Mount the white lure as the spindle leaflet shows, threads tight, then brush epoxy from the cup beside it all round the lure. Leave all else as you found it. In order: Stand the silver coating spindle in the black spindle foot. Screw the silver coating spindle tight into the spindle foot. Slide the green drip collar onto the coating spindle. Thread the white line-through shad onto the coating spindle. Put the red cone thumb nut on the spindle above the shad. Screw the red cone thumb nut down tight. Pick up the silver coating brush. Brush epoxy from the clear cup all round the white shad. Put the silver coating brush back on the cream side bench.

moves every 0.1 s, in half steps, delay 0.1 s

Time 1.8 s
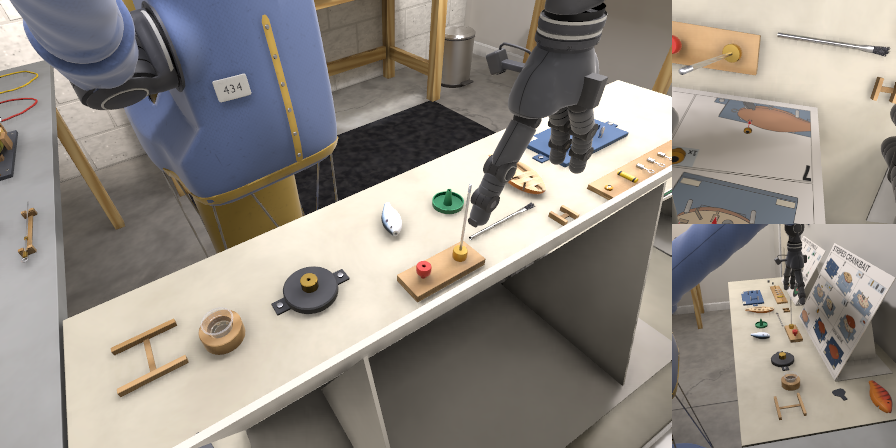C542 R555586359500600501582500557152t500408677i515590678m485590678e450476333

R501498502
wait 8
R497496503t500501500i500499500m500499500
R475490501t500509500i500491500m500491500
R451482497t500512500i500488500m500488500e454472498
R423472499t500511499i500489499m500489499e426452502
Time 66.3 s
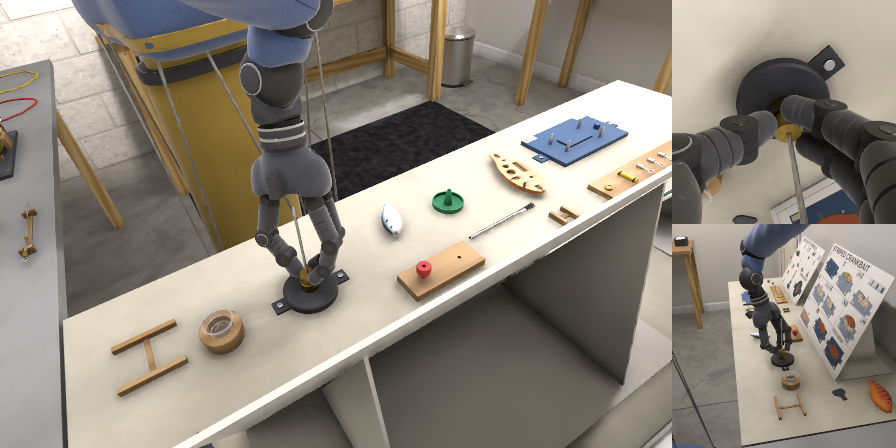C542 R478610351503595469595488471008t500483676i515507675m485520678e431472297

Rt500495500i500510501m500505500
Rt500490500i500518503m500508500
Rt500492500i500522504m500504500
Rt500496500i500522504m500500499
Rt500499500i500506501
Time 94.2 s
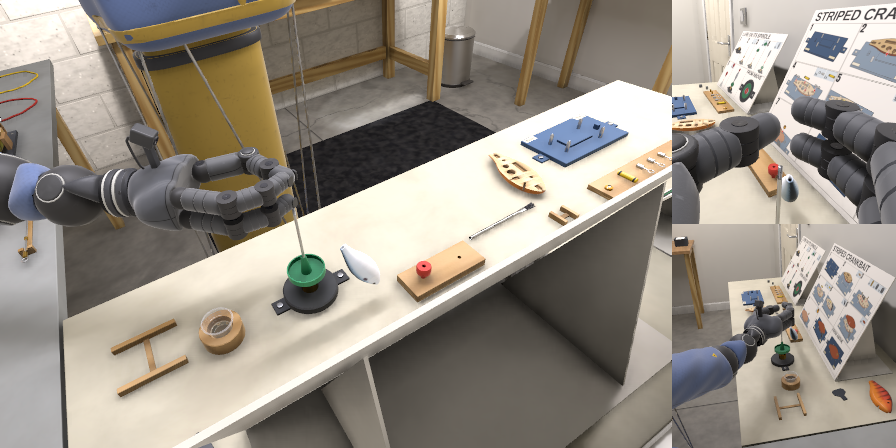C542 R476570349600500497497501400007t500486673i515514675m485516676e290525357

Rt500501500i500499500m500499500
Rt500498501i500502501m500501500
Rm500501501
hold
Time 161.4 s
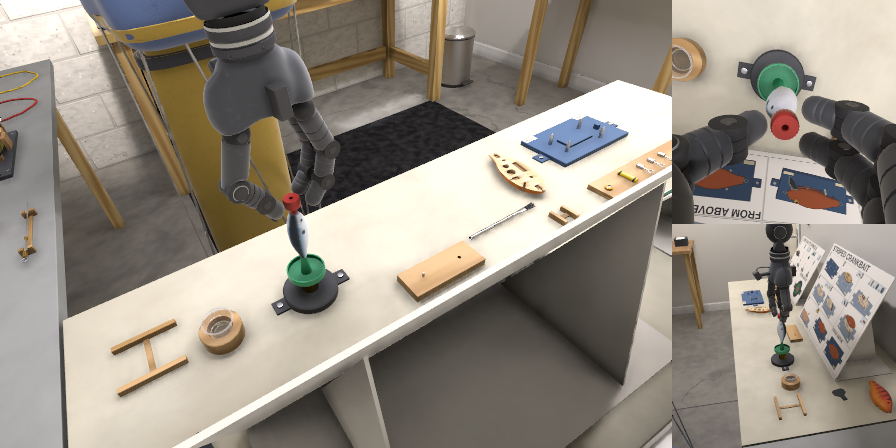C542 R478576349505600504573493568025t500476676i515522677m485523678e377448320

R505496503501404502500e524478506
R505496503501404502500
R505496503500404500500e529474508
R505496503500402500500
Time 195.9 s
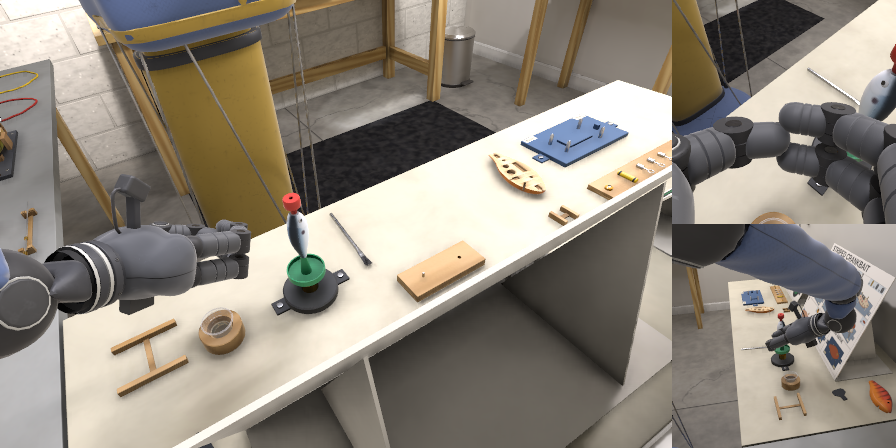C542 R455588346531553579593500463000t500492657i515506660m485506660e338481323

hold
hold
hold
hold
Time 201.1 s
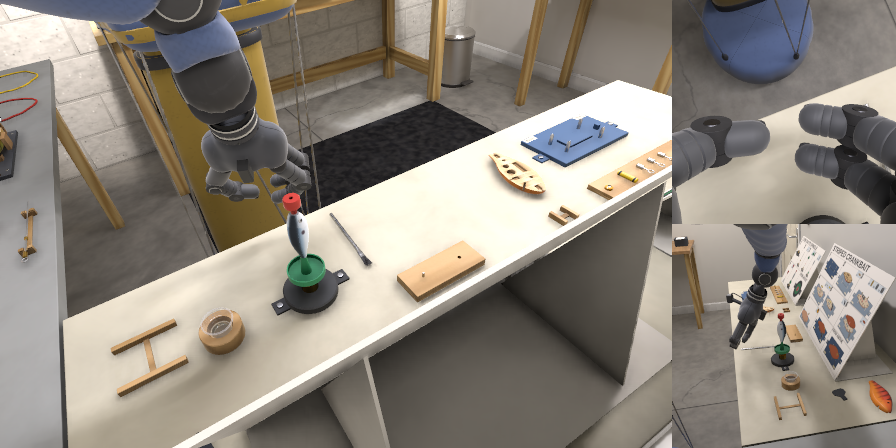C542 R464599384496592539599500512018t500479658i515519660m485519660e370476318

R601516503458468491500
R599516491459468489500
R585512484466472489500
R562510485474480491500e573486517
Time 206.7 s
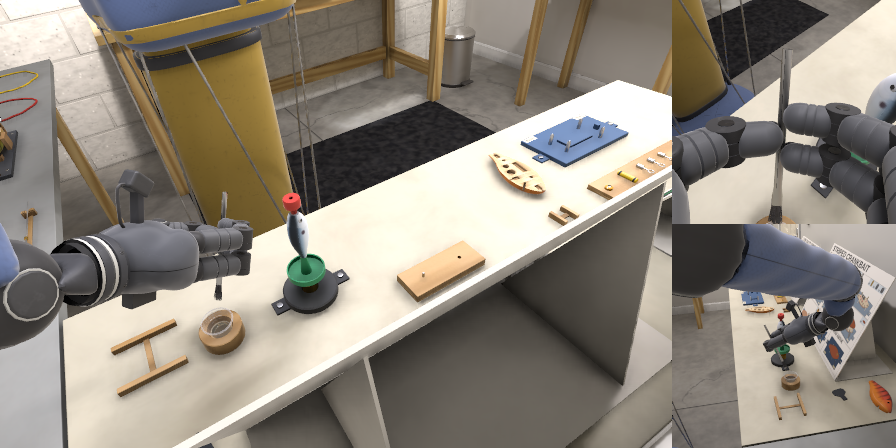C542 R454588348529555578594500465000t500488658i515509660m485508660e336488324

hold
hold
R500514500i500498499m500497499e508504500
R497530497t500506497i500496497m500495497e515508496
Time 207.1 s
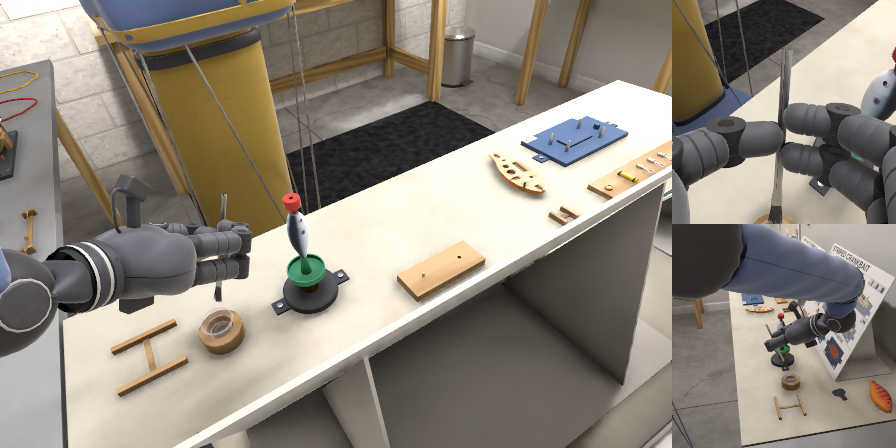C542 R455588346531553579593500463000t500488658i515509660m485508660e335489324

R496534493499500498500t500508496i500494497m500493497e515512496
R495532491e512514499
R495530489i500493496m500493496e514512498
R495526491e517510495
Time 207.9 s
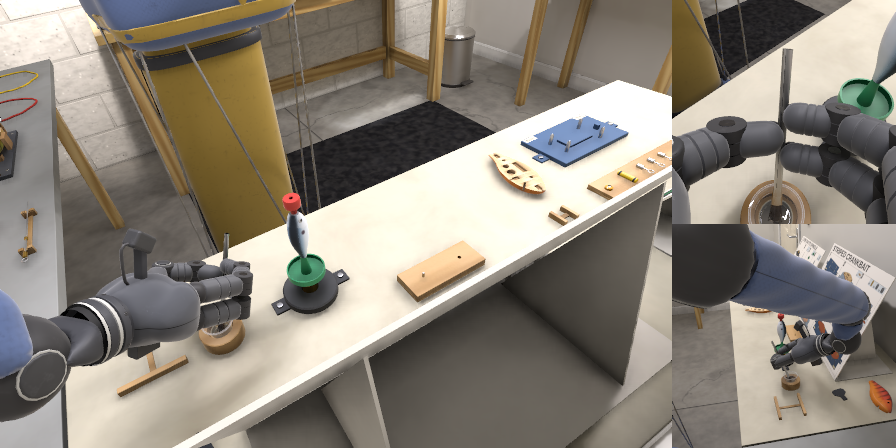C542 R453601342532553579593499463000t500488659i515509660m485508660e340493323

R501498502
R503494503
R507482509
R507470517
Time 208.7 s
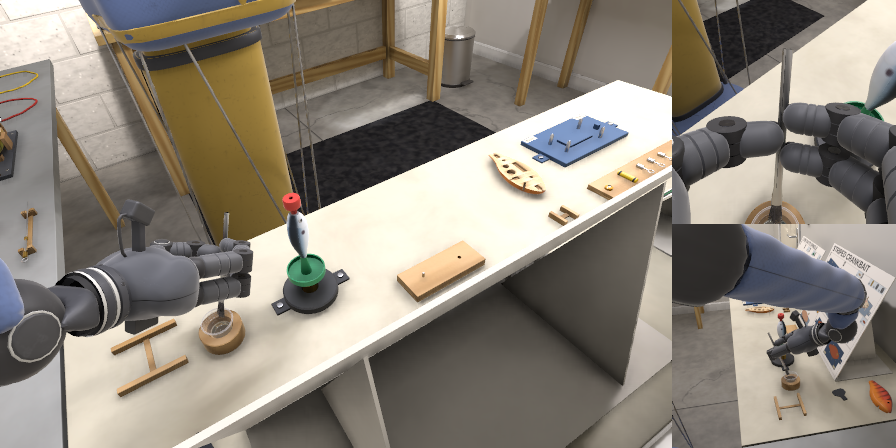C542 R454595345532553578593499463000t500488659i515509660m485508660e337491324

R532400524457510518500e471426502
R549398532441514527500e499412496
R565414538438516530500e548420486
R572438540444514530500e593436476
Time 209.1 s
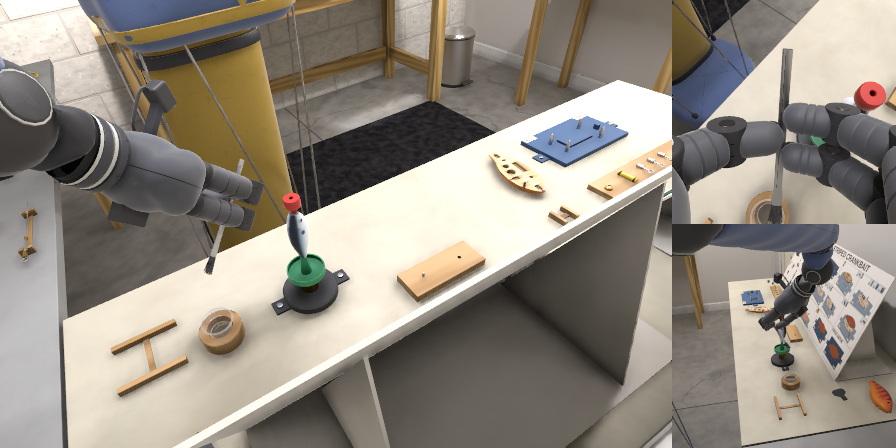C542 R461574350527581553589500455000t500488659i515509660m485508660e332476324

R573456540450512529500
R570470536457510525500
R564482534465510522500
R558492536469508521500
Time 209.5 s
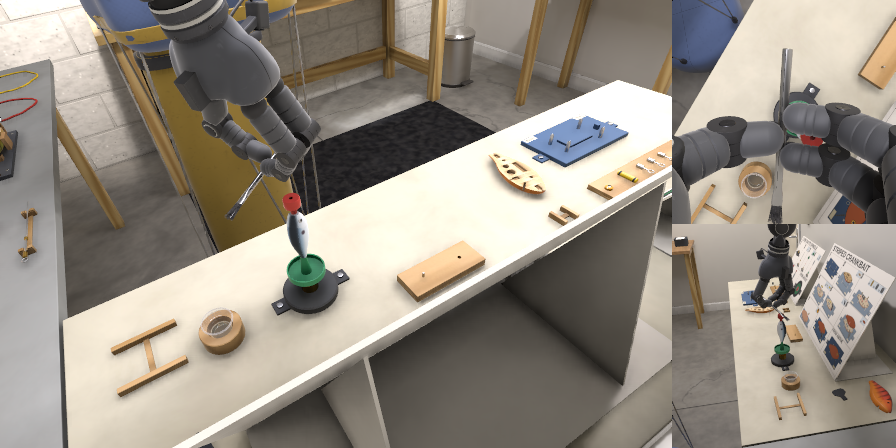C542 R476567356513597520585499447000t500488659i515509660m485508660e357463320

R558492536471508521500e655450504
R569502539477506515500e657440518
R585518545486502510500e653438527
R578530540e619468525
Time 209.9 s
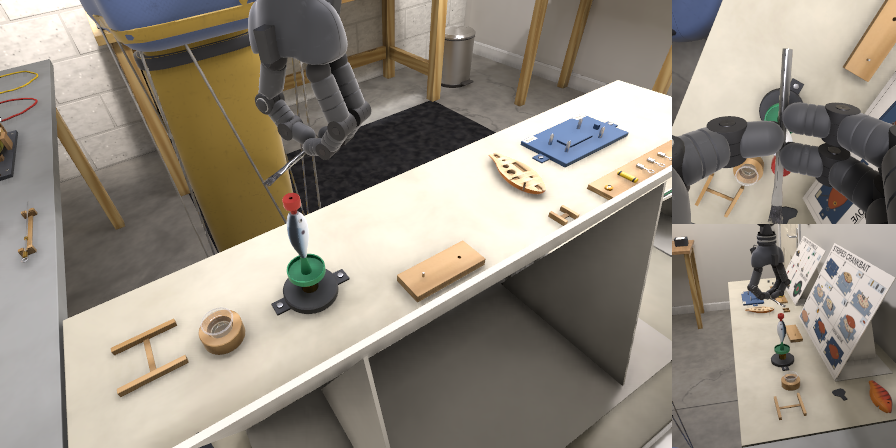C542 R489567363501600501582500442000t500488659i515509660m485508660e389451320

R558528529498500501500
R532520518
hold
hold
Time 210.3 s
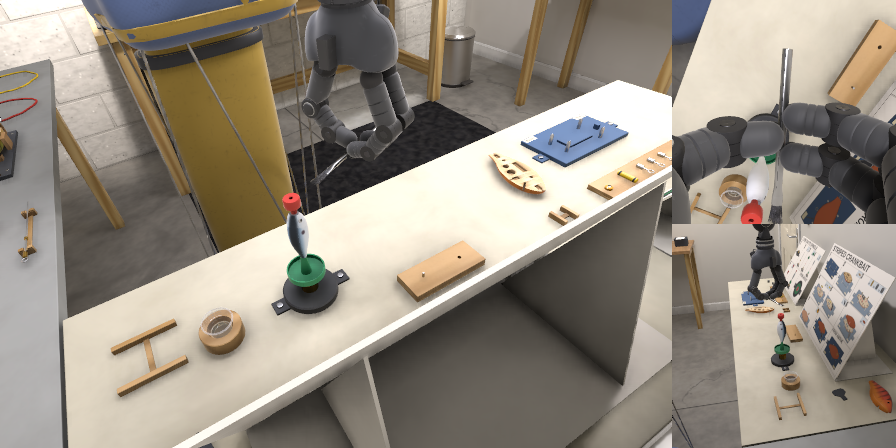C542 R500573368500600500582500443000t500488659i515509660m485508660e409448324

hold
hold
hold
hold
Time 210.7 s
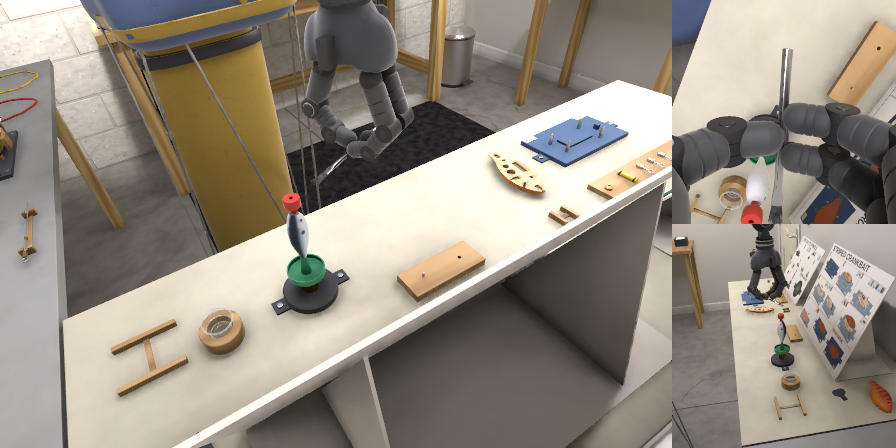C542 R500573368500600500582500443000t500488659i515509660m485508660e409448324

hold
hold
hold
hold
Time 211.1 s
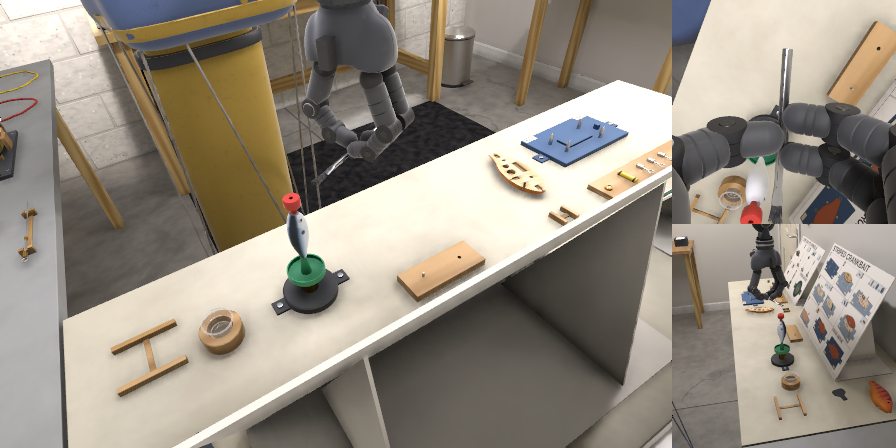C542 R500573368500600500582500443000t500488659i515509660m485508660e409449324

hold
hold
hold
hold
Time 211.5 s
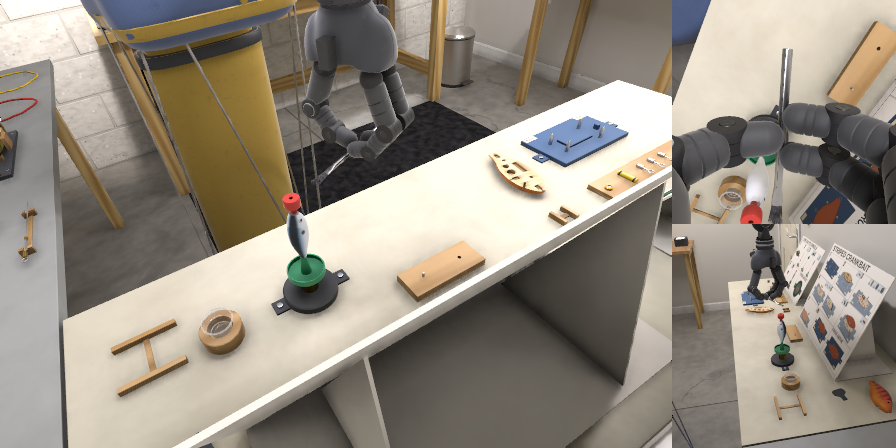C542 R500573368500600500582500443000t500488659i515509660m485508660e409449324

hold
hold
hold
hold
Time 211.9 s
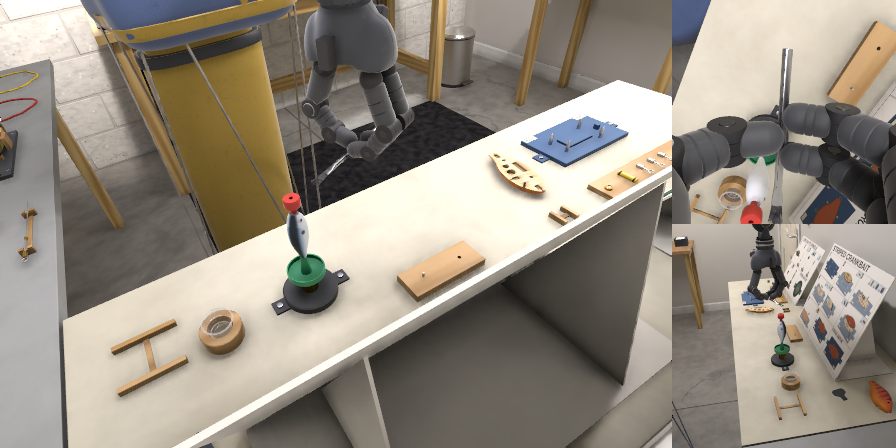C542 R500573368500600500582500443000t500488659i515509660m485508660e409449324

R500514508500508500500
R497530511498516501500
R491542507498518501500
R487540499500518500500
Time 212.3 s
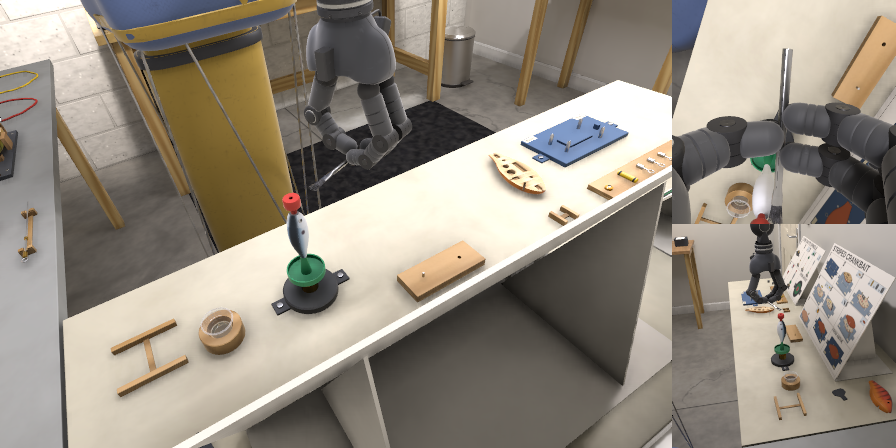C542 R499577369500600500577500437000t500488659i515509660m485508660e410451324

R483530490500512500500e483524492
R482520486e479510493
R489518491
R498524501
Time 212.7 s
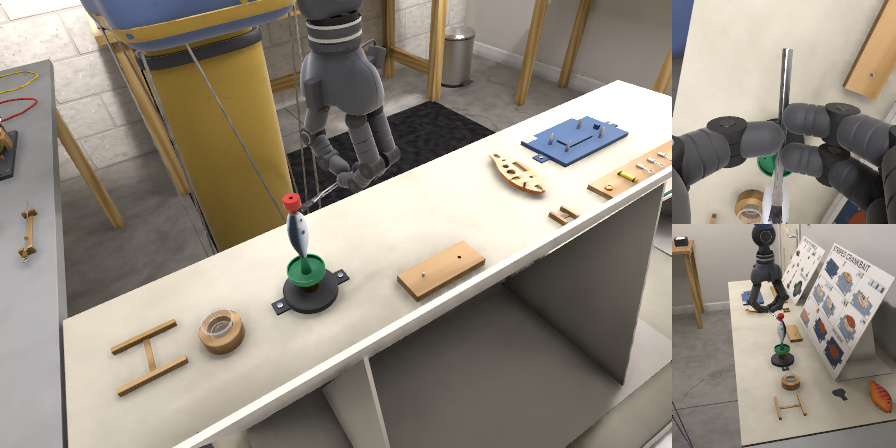C542 R496584366500600500573500431000t500488658i515509660m485508660e407456323

R504528505
R507526509
R506514507
hold
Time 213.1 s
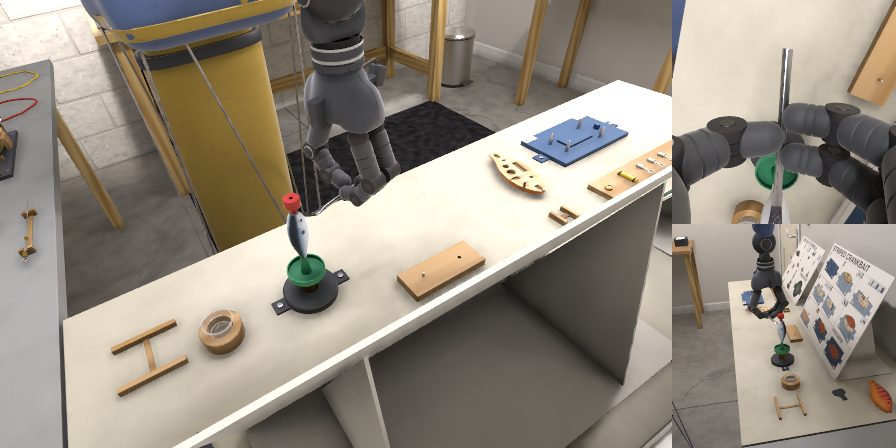C542 R496589367500600500573500432000t500488658i515509660m485508660e408460322

hold
hold
hold
R501510504
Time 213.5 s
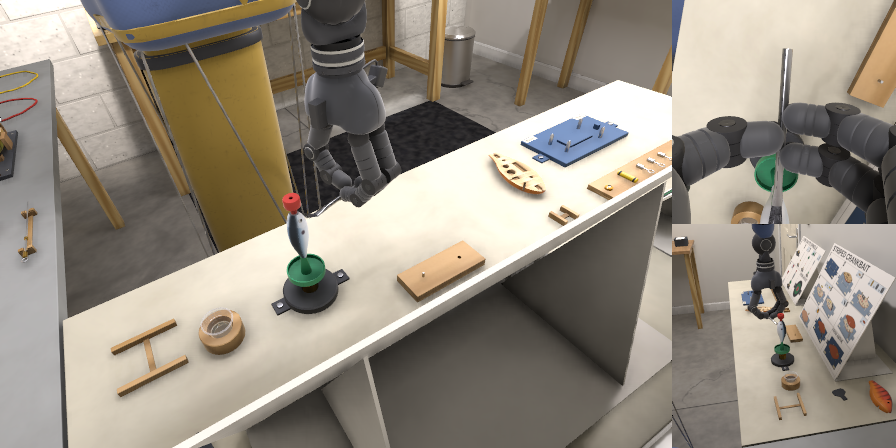C542 R496589367500600500573500432000t500488658i515509660m485508660e409461322

R503522503
R501528504
R498528501
R495530497e493520496
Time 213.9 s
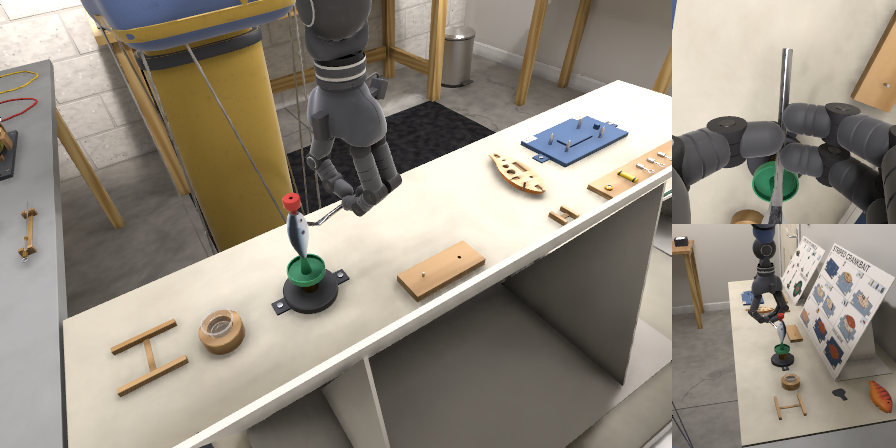C542 R497594367500600500573500432000t500488658i515509660m485508660e410464322

R493532496e495518497
R493530496
R493524496
R496520499
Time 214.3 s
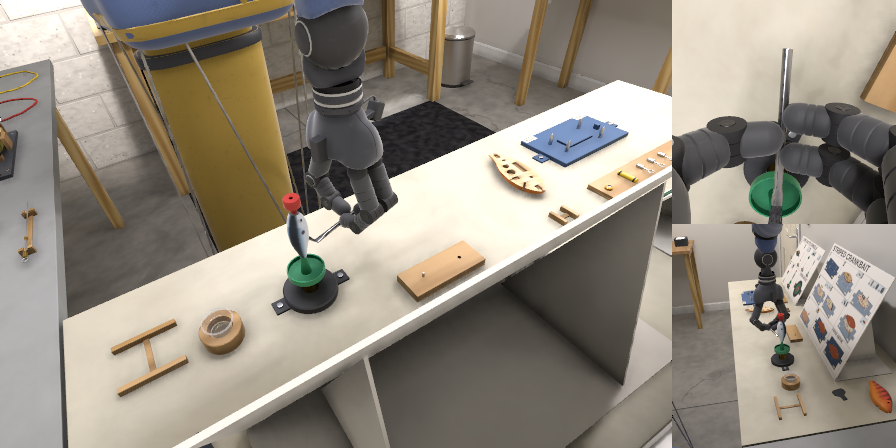C542 R495601366500600500573500432000t500488658i515509660m485508660e409468322

R497516503500496500500
R489506522500474500500
R479496537500454500500
R476488532500456500500e494480500
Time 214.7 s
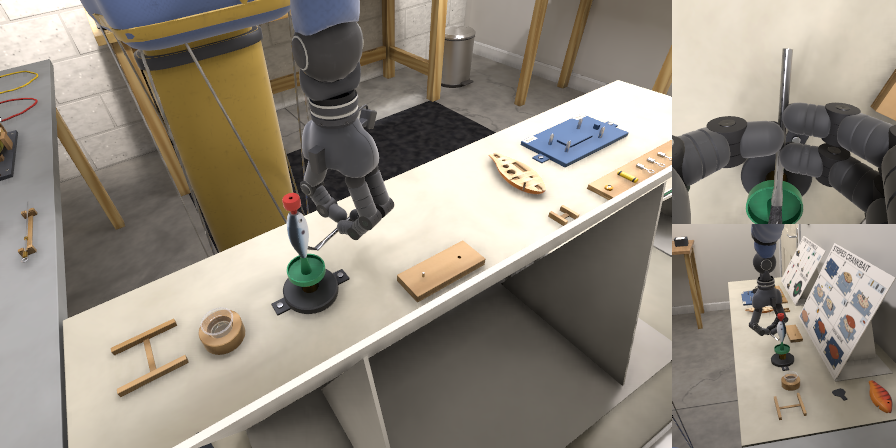C542 R493604368500600500581500441000t500488658i515509660m485508660e409470321

R480482516500470500500e492478500
R488472503500486500500
R494468500
R500468500
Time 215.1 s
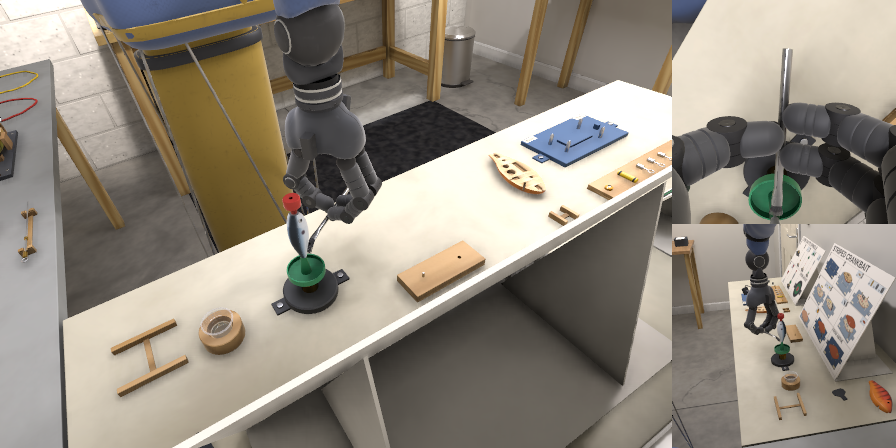C542 R489601371500600500590500457000t500488658i515509660m485508660e407466321

R504472505
R505474509
R505476511
R505474511
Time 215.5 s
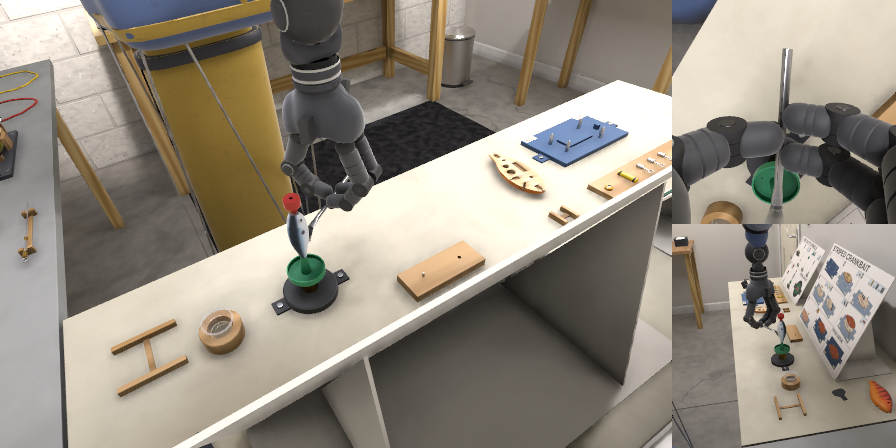C542 R490594371500600500590500457000t500488658i515509660m485508660e406462321

R503472510
R502468506
R501468502e495474504
R499468498e490474503
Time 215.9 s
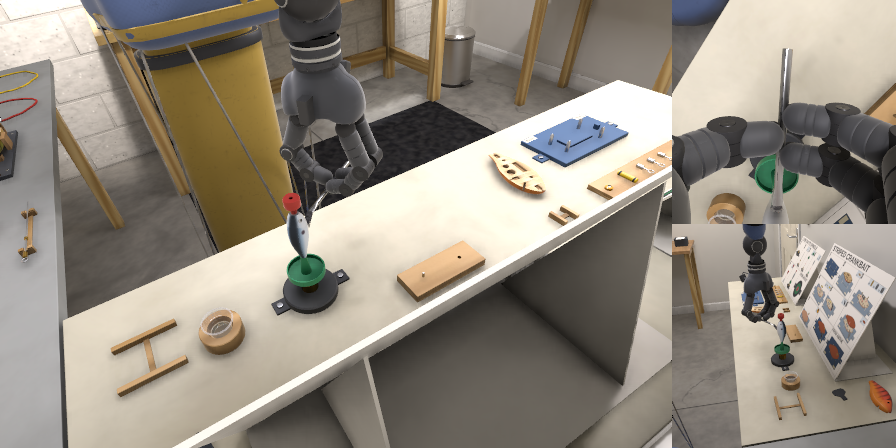C542 R490589372500600500590500457000t500488658i515509660m485508660e406459322

R497468497
R496468495
R497474497
R504486505
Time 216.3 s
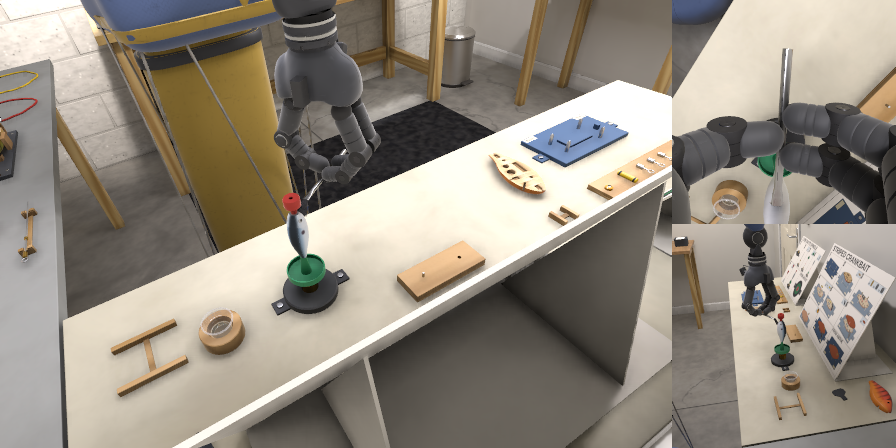C542 R489583371500600500590500457000t500488658i515509660m485508660e404453322

R509494518
R510488535504500499500
R502474543509498495500e487494499
R476466532518498491500e431484490
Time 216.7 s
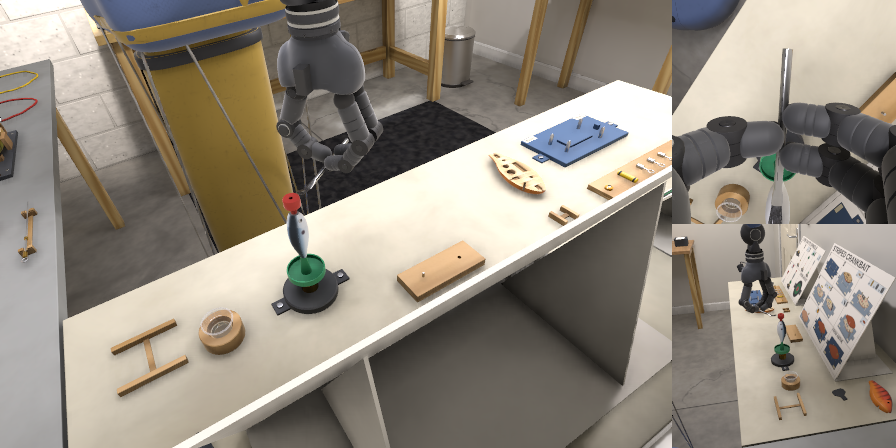C542 R490581374500600501590500457000t500488658i515509660m485508660e405453323

R450466516526498489500e376498481
R435468506531498485500e341522480
R433476492533498484500e332538487
R437488474534498486500e334542495
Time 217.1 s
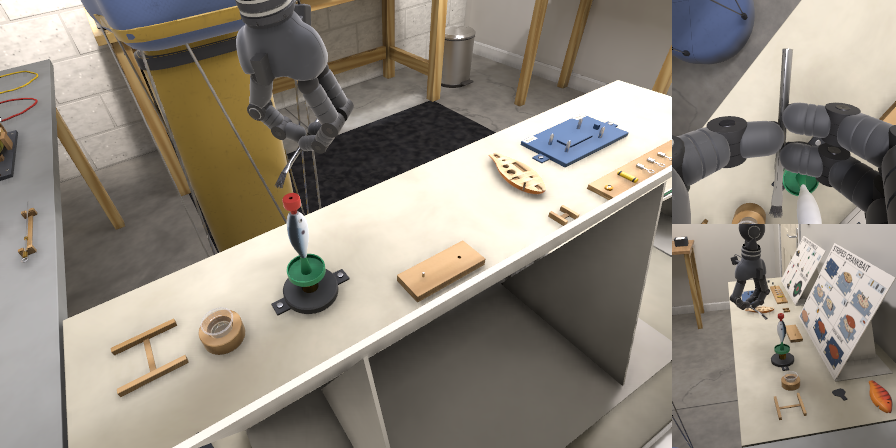C542 R482574379508598517591500459000t500488658i515509660m485508660e384451320

R442496462534498486500e348546506
R442500458534498486500e351550511
R435516439541498484500e355560518
R429536418550498480500e372570524
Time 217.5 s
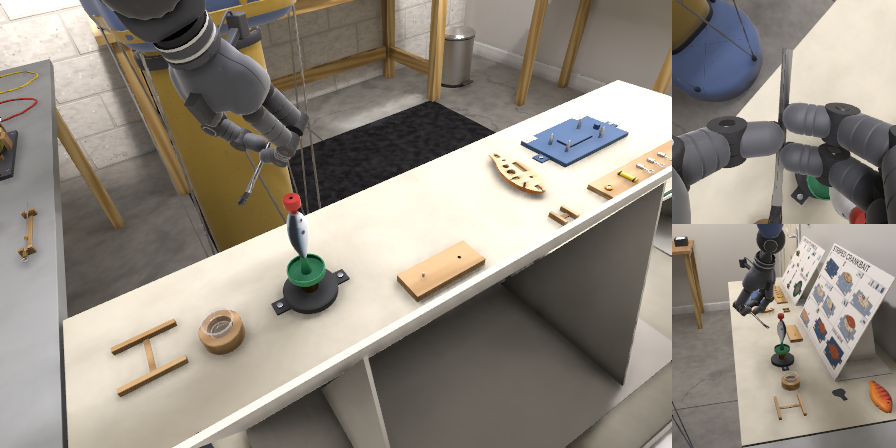C542 R468573371519589543592500460000t500488658i515509660m485508660e352460320

R436554406554498477500
R453564407552498477500
R471560427543498484500
R486548450530498487500
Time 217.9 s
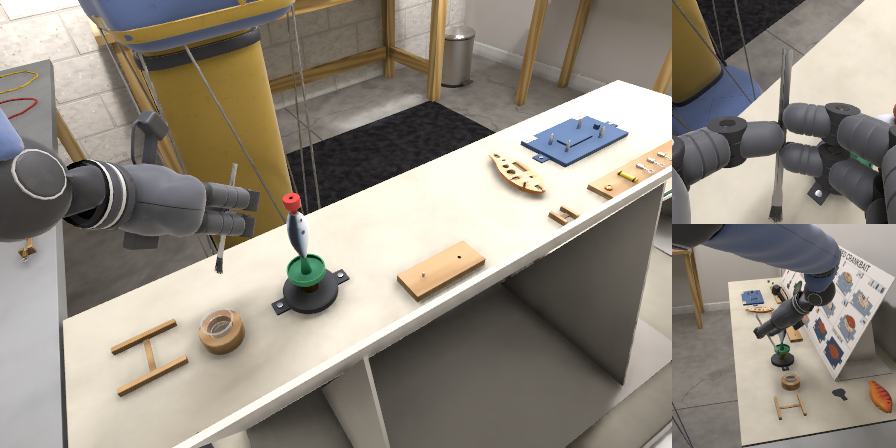C542 R456584352530563572592500462000t500488658i515509660m485508660e334475324

R496526478515498494500
R499508496506500498500
hold
Rm500492495
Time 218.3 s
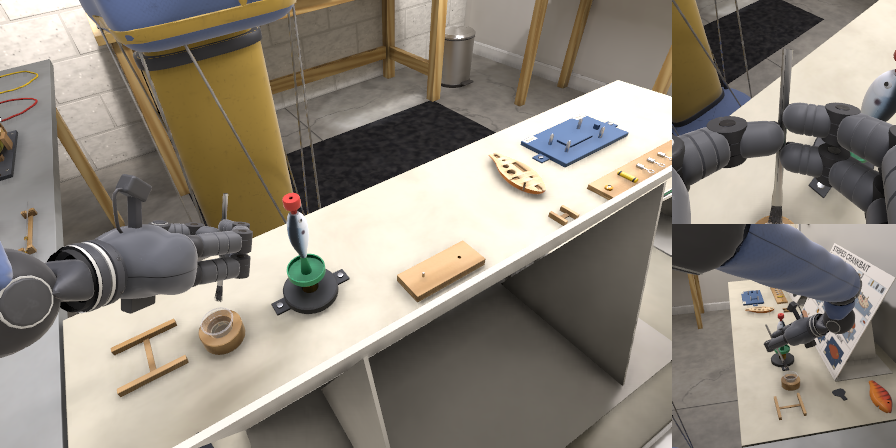C542 R455588347532553579593500463000t500488658i515509660m485508660e337482323

R501498502
hold
hold
hold
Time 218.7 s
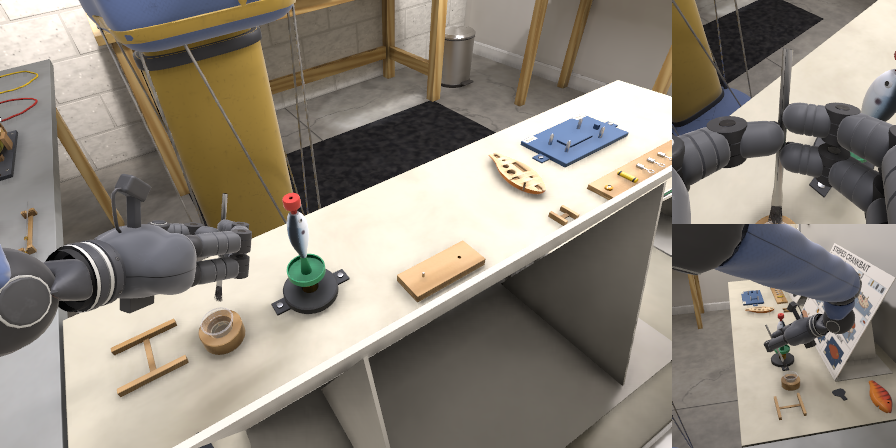C542 R455588347532553579593500463000t500488658i515509660m485508660e337482323

hold
hold
hold
hold
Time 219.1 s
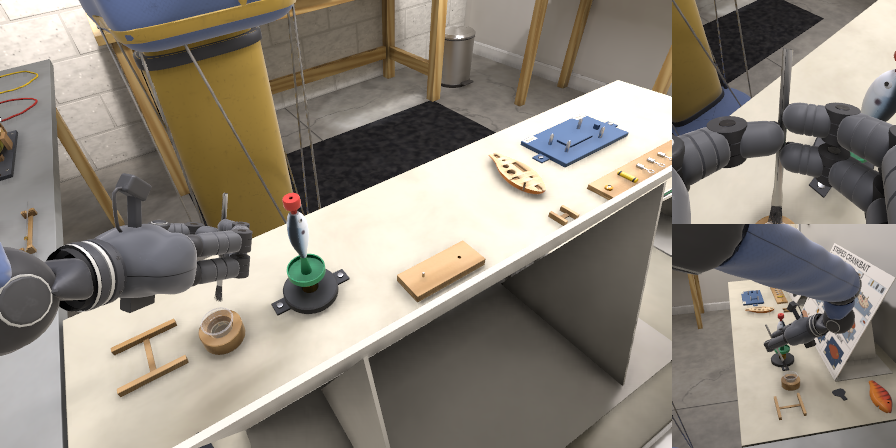C542 R455588347532553578593500463000t500488658i515509660m485508660e337482323

hold
R500514500
R498530494500498500500
R495536491
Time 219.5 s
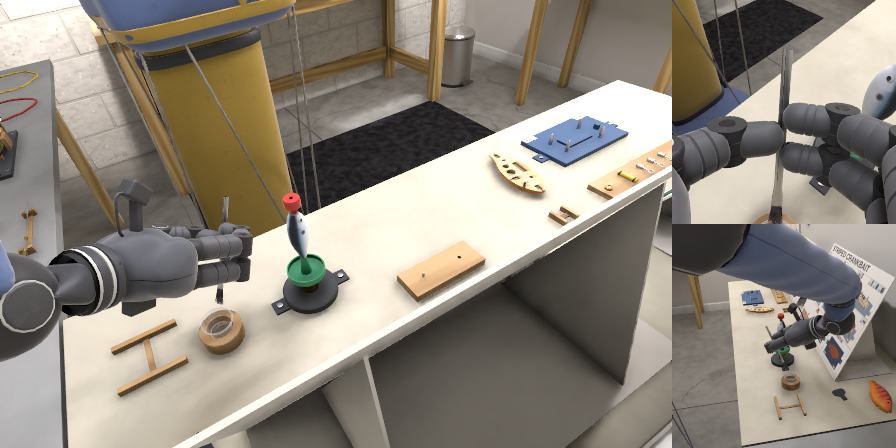C542 R454591346531553579593500463000t500488658i515509660m485508660e337482323

R495532489e521508494
R495528491
R495526491
R495524491
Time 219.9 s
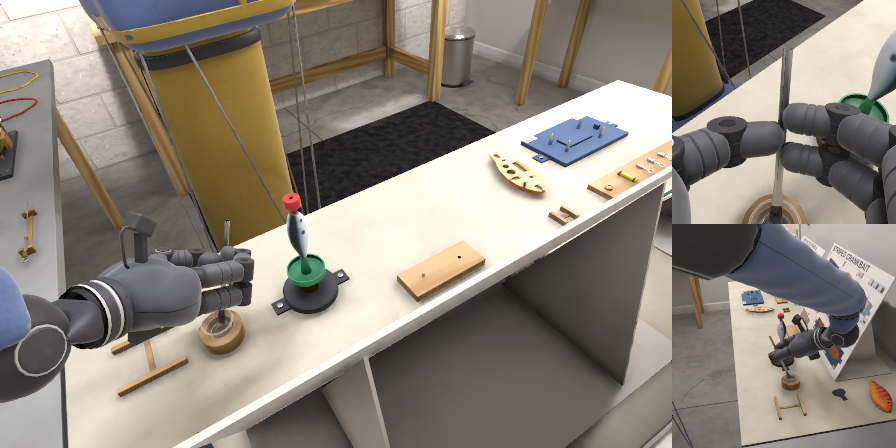C542 R454597344531553579593500463000t500488658i515509660m485508660e341485322

R495522491
R497512497
hold
R501498502
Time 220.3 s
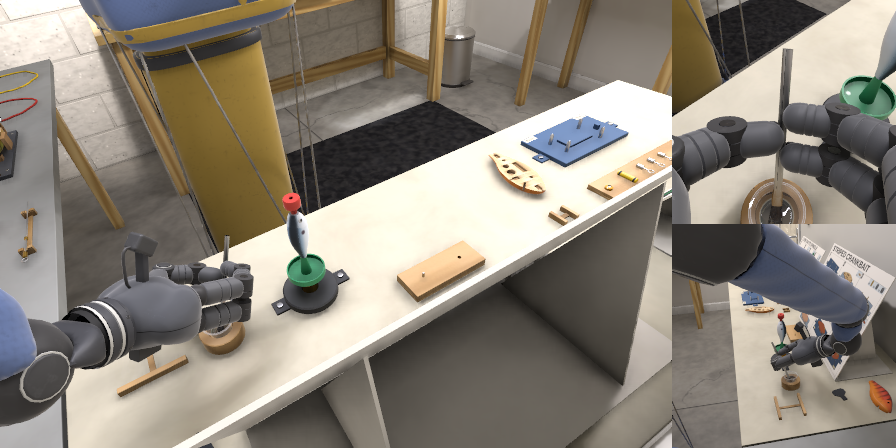C542 R452602342531553579593500463000t500488658i515509660m485508660e343487322

R503494503
R507482509
R506470515
R505462519
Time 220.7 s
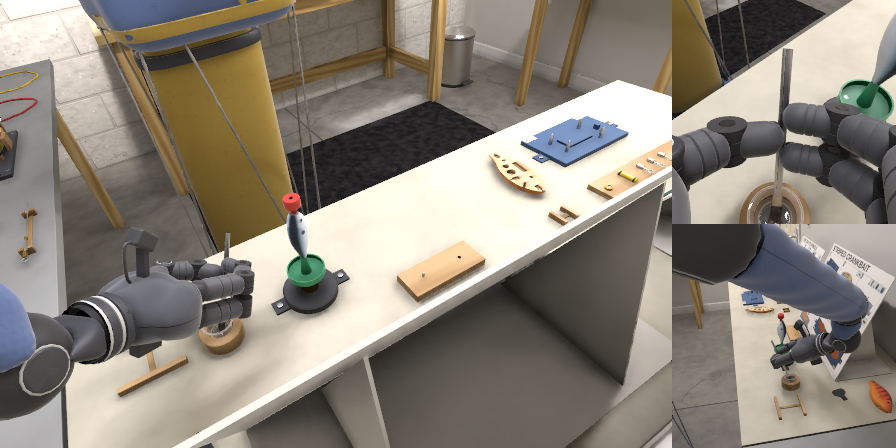C542 R453601342531553579593500463000t500488658i515509660m485508660e343486322

R507456523498500501500
R503446534490492503500e496458501
R501438549479482508500e510438493
R507438583456466512500t500506497e535420492
